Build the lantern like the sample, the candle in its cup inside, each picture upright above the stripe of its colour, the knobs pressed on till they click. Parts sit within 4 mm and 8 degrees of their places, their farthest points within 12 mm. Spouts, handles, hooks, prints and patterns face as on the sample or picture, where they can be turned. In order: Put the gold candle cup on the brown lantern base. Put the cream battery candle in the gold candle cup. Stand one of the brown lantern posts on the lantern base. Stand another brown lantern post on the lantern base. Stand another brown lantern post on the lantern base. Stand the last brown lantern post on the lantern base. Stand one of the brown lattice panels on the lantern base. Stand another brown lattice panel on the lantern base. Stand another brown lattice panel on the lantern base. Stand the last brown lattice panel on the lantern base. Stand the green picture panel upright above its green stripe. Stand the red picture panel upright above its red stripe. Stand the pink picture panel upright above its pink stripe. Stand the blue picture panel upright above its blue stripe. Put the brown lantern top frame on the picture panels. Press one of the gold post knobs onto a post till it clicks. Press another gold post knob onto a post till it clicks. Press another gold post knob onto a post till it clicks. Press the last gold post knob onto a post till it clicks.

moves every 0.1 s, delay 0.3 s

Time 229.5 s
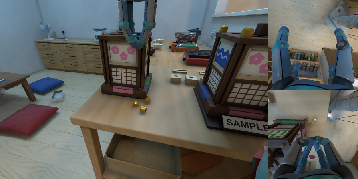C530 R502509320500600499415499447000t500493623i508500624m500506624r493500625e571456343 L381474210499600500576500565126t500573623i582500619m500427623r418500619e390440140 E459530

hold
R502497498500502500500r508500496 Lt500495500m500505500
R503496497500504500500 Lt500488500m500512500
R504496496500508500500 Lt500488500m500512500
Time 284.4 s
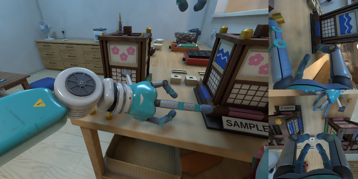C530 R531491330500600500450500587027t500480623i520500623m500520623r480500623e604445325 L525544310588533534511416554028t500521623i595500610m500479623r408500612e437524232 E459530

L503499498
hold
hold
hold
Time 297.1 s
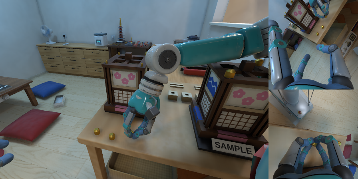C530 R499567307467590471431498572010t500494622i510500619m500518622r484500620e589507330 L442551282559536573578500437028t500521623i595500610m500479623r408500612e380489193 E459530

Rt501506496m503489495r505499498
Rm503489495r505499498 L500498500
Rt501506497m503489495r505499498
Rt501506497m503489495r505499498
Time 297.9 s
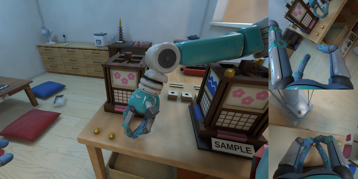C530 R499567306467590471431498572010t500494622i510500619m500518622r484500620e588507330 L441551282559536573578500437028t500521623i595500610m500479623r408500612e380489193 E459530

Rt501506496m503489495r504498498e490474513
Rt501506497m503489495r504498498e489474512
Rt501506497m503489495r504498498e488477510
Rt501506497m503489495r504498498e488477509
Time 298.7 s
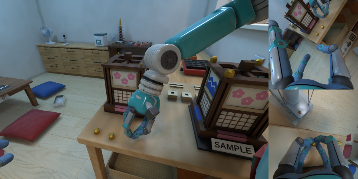C530 R499567307467590471431498572010t500494622i510500619m500518622r484500620e579487340 L441551282559536573578500437028t500521623i595500610m500479623r408500612e380489193 E459530

Rt501506497m503490495r504498498e485480505
Rt501506497m503490495r504498498
Rt501506496m503490495r504498498
Rt501507496m503490495r504498498
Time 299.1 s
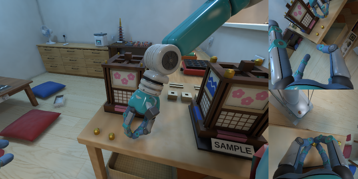C530 R499567307467590471431498572010t500494622i510500619m500518621r484500620e573478343 L441551282559536573578500437028t500521623i595500610m500479623r408500612e380489193 E459530

Rt501507496m503490495r504498498
Rt501506497m503490496r504498499
R501500499499500501500t501506497m503490496r504498499
R502504498497500503500t501506497m503490496r504497499
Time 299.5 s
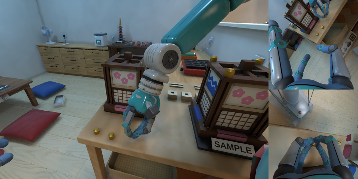C530 R499567307467590471431498572010t500494622i510500618m500518621r484500620e570475344 L441551282559536573578500437028t500521623i595500610m500479623r408500612e380489193 E459530

R503507497496500503500t501506496m503490495r504497498
R502507497497500503500t501506496m503490495r503497498
R501507497498500503500t501506496m503490495r503497498
R501506498t501506496m503490495r503497498
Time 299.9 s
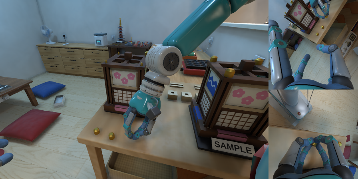C530 R499569306465588468431498572010t500494622i510500619m500518622r484500620e571476343 L441551282559536573578500437028t500521623i595500610m500479623r408500612e380489193 E459530

R501504499t501504498m502494497r502498499
Rt500501500i500500499m500499500r501500500
Rt500499500i501500500m500501500r499500500
Rt500498500i503500500m500502500r497500500
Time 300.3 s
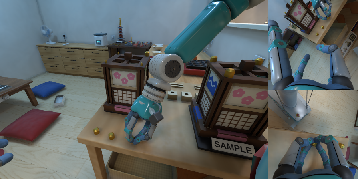C530 R499572305462586466431498572010t500494622i510500618m500518621r484500620e572478343 L441551282559536573578500437028t500521623i595500610m500479623r408500612e380489193 E459530

Rt500496500i504500501m500503500r496500501
Rt500490500i508500502m500507500r492500501
Rt500486501i510500503m500508501r492500502
Rt500487501i508500503m500505501
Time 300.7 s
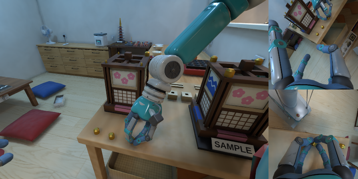C530 R499572305462586466431498572014t500492622i511500618m500520622r483500620e572479343 L441551282559536573578500437028t500521623i595500610m500479623r408500612e380489193 E459530

Ri506500503m500501501r494500503
Ri504500502m500498501r493500503
R501499500r492500503
R501499500i502500501r491500503
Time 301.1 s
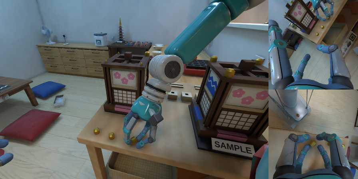C530 R499572305462586466431498572035t500478623i520500621m500526623r478500621e572479343 L441551282559536573578500437028t500521623i595500610m500479623r408500612e380489193 E459530

R501498500r491500503
R501497500r490500503
R501496500r490500502
R501496499r491500502
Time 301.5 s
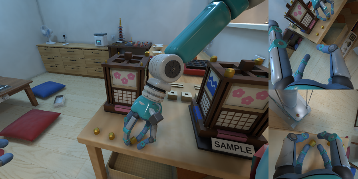C530 R499571305462586466431498572035t500476623i523500623m500524623r477500622e572479343 L441551282559536573578500437028t500521623i595500610m500479623r408500612e380489193 E459530

R501494499e499493501
R501489500e500492500
R500486501500499500500t500504500i496500500m500496500r506500500e503491500
R499487501501497500500r509500499e498492500
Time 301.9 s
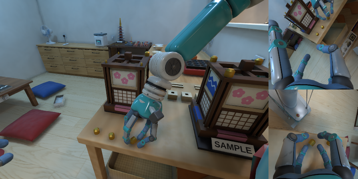C530 R500570305462586466431498572035t500476623i524500623m500524623r470500624e572478343 L441551282559536573578500437028t500521623i595500610m500479623r408500612e380489193 E459530

R497488501503493499500t500503500i497500500r510500498
R494491501505489499500r509500499
R492494501507486498500r506500499
R491496502508484498500
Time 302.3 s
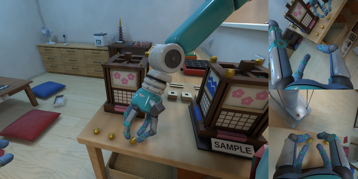C530 R499566306464587466428497570029t500479623i521500623m500521623r472500625e573474343 L441551282559536573578500437028t500521623i595500610m500479623r408500612e380489193 E459530

R491496502508483498500
R491496501508484498500
R491496501508484498500
R491497502508484498500
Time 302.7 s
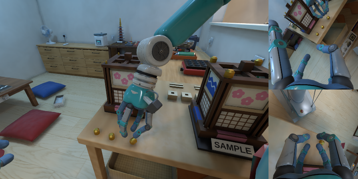C530 R496564307473591469415493552027t500480623i521500623m500520623r479500623e566471344 L441551282559536573578500437028t500521623i595500610m500479623r408500612e380489193 E459530

R491497502508484498500
R492498501507484498500
R491499502508484498500
R492500502508484498500e476496497
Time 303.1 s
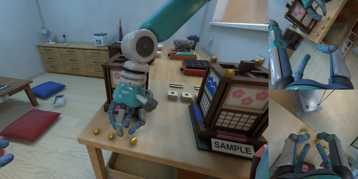C530 R492563307483595475405491529027t500480623i521500623m500520623r479500623e557470344 L441551282559536573578500437028t500521623i595500610m500479623r408500612e380489193 E459530

R492500501508483498500
R492500501508483498500
R491501502508484498500
R491501502507484498500
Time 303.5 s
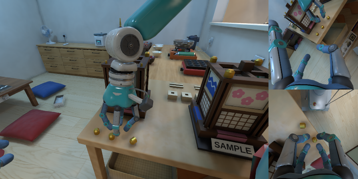C530 R489563309492598483400492503027t500480623i521500623m500520623r479500623e548468344 L441551282559536573578500437028t500521623i595500610m500479623r408500612e380489193 E459530

R492501501507485498500
R493501501507486498500
R495502501506489499500
R497504500503494500500
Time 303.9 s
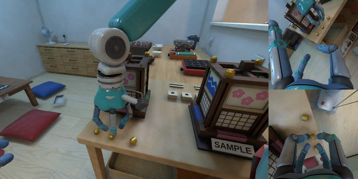C530 R485564310498600493403496478027t500480623i521500623m500520623r479500623e539467342 L441551282559536573578500437028t500521623i595500610m500479623r408500612e380489193 E459530

R499505499501498500500
hold
hold
hold
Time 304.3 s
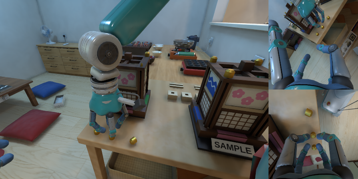C530 R483566310500600499406499465027t500480623i521500623m500520623r479500623e533468340 L441551282559536573578500437028t500521623i595500610m500479623r408500612e380489193 E459530

R501503500
R501508500
R500512499e494506498
R500513499e495509498
R500510500e498510499
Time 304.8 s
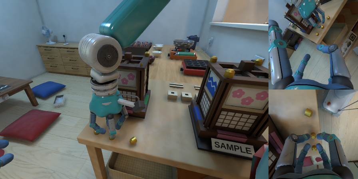C530 R483567310500600500406499465027t500480623i521500623m500520623r479500623e533469340 L441551282559536573578500437028t500521623i595500610m500479623r408500612e380489193 E459530

R501507499e498506499
hold
hold
hold
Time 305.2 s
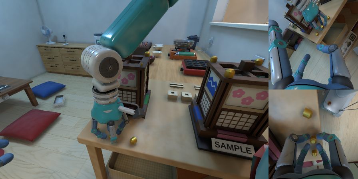C530 R483572310500600499406500465027t500480623i521500623m500520623r479500623e531472339 L441551282559536573578500437028t500521623i595500610m500479623r408500612e380489193 E459530

Rt500505500i495500500m500494500r505500500
hold
Rt500505500i495500500r505500500
Rt500505500i494500500m500494500r506500500
Rt500505500i494500500m500494500r506500500
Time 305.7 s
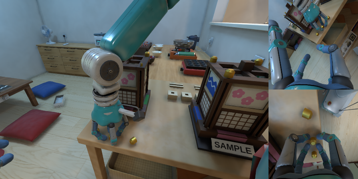C530 R483574310500600499406499465026t500480623i520500623m500520623r480500623e531473339 L441551282559536573578500437028t500521623i595500610m500479623r408500612e380489193 E459530

Rt500502500i494500500m500498500r506500500
Rt500504498i495500497m500494497r505500497
Rt500510494i486500492m500485491r514500492
Rt500515491i479500486m500477486r522500486
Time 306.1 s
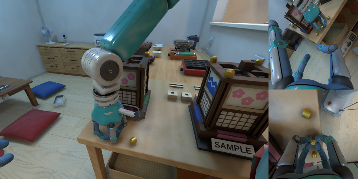C530 R483573310500600499406499465015t500486624i514500624m500514624r485500624e531473339 L441551282559536573578500437028t500521623i595500610m500479623r408500612e380489193 E459530

Rt500516490i477500485m500476484r523500485
Ri478500486
Rt500515491m500477485
hold
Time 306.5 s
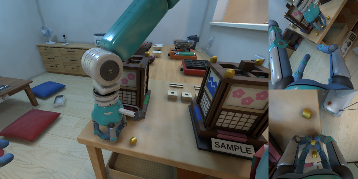C530 R483574310500600499406499465013t500487623i513500623m500513623r487500623e531473339 L441551282559536573578500437028t500521623i595500610m500479623r408500612e380489193 E459530

hold
R501496500
R501492501
R502490505
R504490509
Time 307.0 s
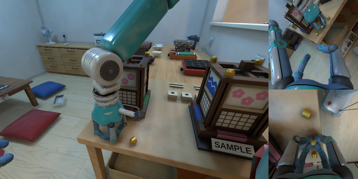C530 R483574310500600499406499465012t500487623i513500623m500513623r487500623e531473339 L441551282559536573578500437028t500521623i595500610m500479623r408500612e380489193 E459530

R505491513
R506491514
R506492513
R505494510
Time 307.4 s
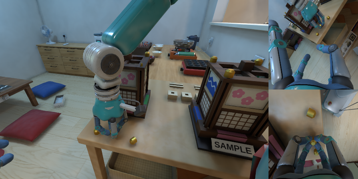C530 R484570313500600499406500465012t500487623i513500623m500513623r487500623e533470340 L441551282559536573578500437028t500521623i595500610m500479623r408500612e380489193 E459530

hold
R501498501
hold
hold
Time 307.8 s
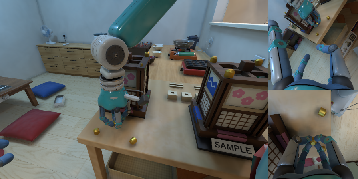C530 R486568318499600499406499465012t500487623i513500623m500513623r487500623e538468341 L441551282559536573578500437028t500521623i595500610m500479623r408500612e380489193 E459530

R500493500
R500486501
R500477502
R500470503
R501466502
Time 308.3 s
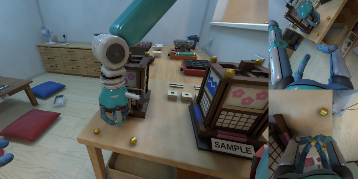C530 R486567319500600499406499465012t500487623i513500623m500513623r487500623e538467341 L441551282559536573578500437028t500521623i595500610m500479623r408500612e380489193 E459530

R500465503e509478499
R500466503e509476498
R500466503
R501467502
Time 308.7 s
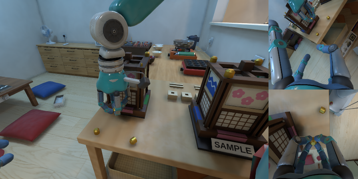C530 R486555320499600500406499465012t500487623i513500623m500513623r487500623e542460342 L441551282559536573578500437028t500521623i595500610m500479623r408500612e380489193 E459530

R500466503
R500466503
R500466503
R500467506
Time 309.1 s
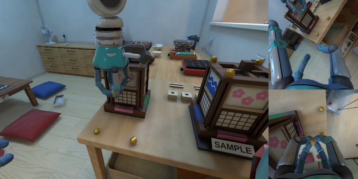C530 R486541322500600500406499465012t500487623i513500623m500513623r487500623e546450341 L441551282559536573578500437028t500521623i595500610m500479623r408500612e380489193 E459530

R500468510
R500472518e510488497
R500478525e509492498
R500487532e507499500
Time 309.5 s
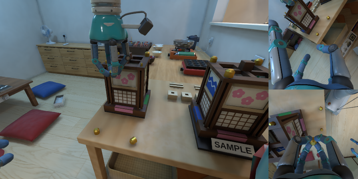C530 R485526324499600500407499465012t500487623i513500623m500513623r487500623e551444340 L441551282559536573578500437028t500521623i595500610m500479623r408500612e380489193 E459530

R499494537
R499498539
R500500539
R500500539
